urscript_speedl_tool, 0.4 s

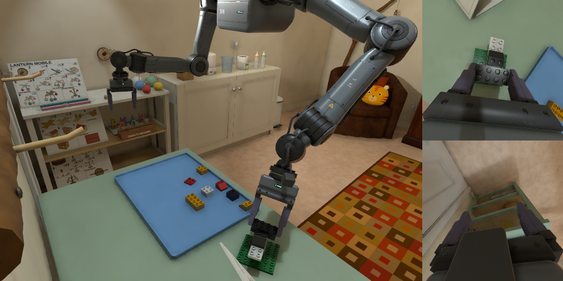R -397 415 1158, -2 100 -7, 90 5 44, 94. L 150 494 504, -30 84 -45, -91 -12 39, 63. Base. Camera 1357, 1 45 89, 100 -2 0

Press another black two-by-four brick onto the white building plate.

speedl(in_tool([0.000, 0.000, 0.000, 0.00, 0.00, 0.00]), a=5) # right
rq_move(0) # right
speedl(in_tool([-0.001, 0.007, 0.011, 0.11, -0.13, 0.05]), a=5) # left
rq_move(123) # left
set_base([0.000, 0.000, 0.000])
